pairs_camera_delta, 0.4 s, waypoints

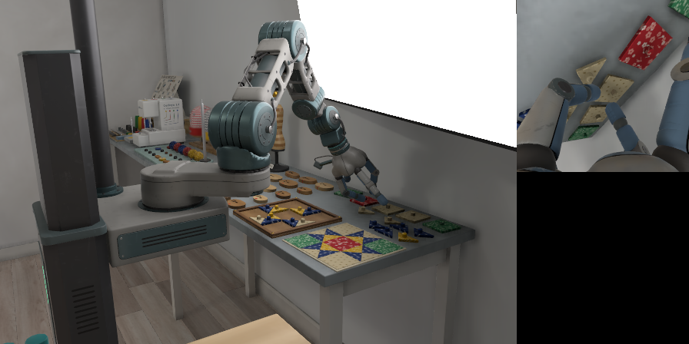R 320 63 1369, 53 79 31, 82 -57 5, 17, tips 0 -18 157, 124 0 138, 0 18 157, -124 0 138. Base. Camera 465, -3 -97 -24

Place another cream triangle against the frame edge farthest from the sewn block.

position x=+11 y=+19 z=+5 rotation rx=+0.0 ry=+0.0 rz=+0.1 grip=-1 index index_x=+0 index_y=+0 index_z=+0 middle middle_x=+0 middle_y=-1 middle_z=+0 ring ring_x=+0 ring_y=+0 ring_z=+0 | base forward=+0 left=+0 turn_left=+0.0
